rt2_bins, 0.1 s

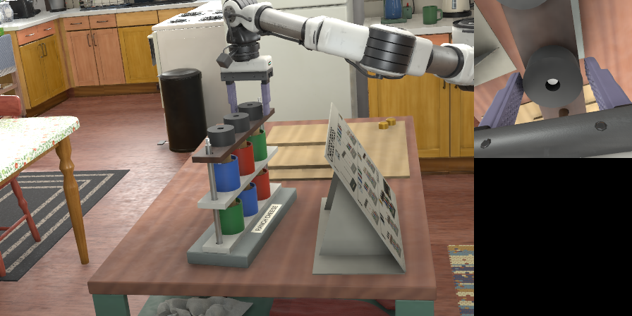R 763 102 1116, 0 0 -100, 99 -14 0, 67. Base. Camera 457 1574 1501, 22 -92 -31, -98 -20 -10

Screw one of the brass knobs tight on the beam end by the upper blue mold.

0 128 128 130 128 128 128 100 128 128 128
